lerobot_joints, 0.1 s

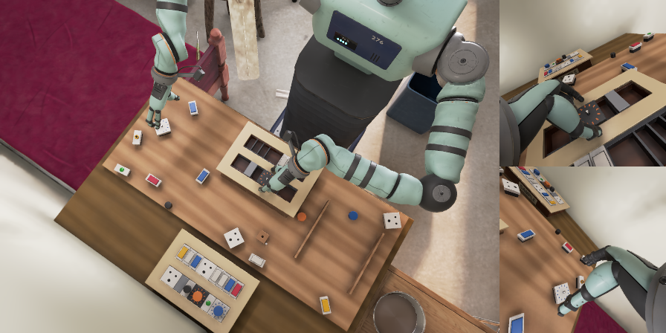R joints -39 137 29 107 96 -32 61, 508 -351 173, 0 0 -100, 100 0 0, 81, tips 13 -10 103, 18 89 104, 3 90 105. L joints 74 40 -73 110 58 -77 124, 496 -22 83, 1 -41 -91, -100 -1 -1, 38, tips 13 -5 104, 12 -73 106, 5 -37 61. Torso joints 256. Base. Camera 708 57 1107, -20 -13 -97, -55 83 0
{"right_j1.pos": -39.1, "right_j2.pos": 137.2, "right_j3.pos": 29.1, "right_j4.pos": 106.7, "right_j5.pos": 95.6, "right_j6.pos": -31.5, "right_j7.pos": 60.8, "right_grip.pos": 100, "right_thumb_x.pos": 12.6, "right_thumb_y.pos": -10.4, "right_thumb_z.pos": 103.3, "right_index_x.pos": 17.8, "right_index_y.pos": 89.0, "right_index_z.pos": 104.3, "right_middle_x.pos": 3.4, "right_middle_y.pos": 89.7, "right_middle_z.pos": 105.3, "left_j1.pos": 74.3, "left_j2.pos": 39.6, "left_j3.pos": -73.1, "left_j4.pos": 109.6, "left_j5.pos": 57.5, "left_j6.pos": -77.0, "left_j7.pos": 124.4, "left_grip.pos": 47, "left_thumb_x.pos": 12.8, "left_thumb_y.pos": -4.8, "left_thumb_z.pos": 104.4, "left_index_x.pos": 12.1, "left_index_y.pos": -73.5, "left_index_z.pos": 105.6, "left_middle_x.pos": 5.0, "left_middle_y.pos": -36.8, "left_middle_z.pos": 61.5, "t1.pos": 255.9, "forward.pos": 0.0, "left.pos": 0.0, "turn_left.pos": 0.0}

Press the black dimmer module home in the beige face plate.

{"right_j1.pos": -39.1, "right_j2.pos": 137.2, "right_j3.pos": 29.1, "right_j4.pos": 106.7, "right_j5.pos": 95.6, "right_j6.pos": -31.5, "right_j7.pos": 60.8, "right_grip.pos": 100, "right_thumb_x.pos": 12.6, "right_thumb_y.pos": -10.3, "right_thumb_z.pos": 103.3, "right_index_x.pos": 17.8, "right_index_y.pos": 89.0, "right_index_z.pos": 104.3, "right_middle_x.pos": 3.4, "right_middle_y.pos": 89.6, "right_middle_z.pos": 105.3, "left_j1.pos": 74.3, "left_j2.pos": 39.6, "left_j3.pos": -73.0, "left_j4.pos": 109.6, "left_j5.pos": 57.6, "left_j6.pos": -77.0, "left_j7.pos": 124.3, "left_grip.pos": 47, "left_thumb_x.pos": 13.0, "left_thumb_y.pos": -4.9, "left_thumb_z.pos": 104.4, "left_index_x.pos": 12.2, "left_index_y.pos": -73.1, "left_index_z.pos": 105.6, "left_middle_x.pos": 5.0, "left_middle_y.pos": -36.9, "left_middle_z.pos": 61.9, "t1.pos": 255.9, "forward.pos": 0.0, "left.pos": 0.1, "turn_left.pos": 0.0}
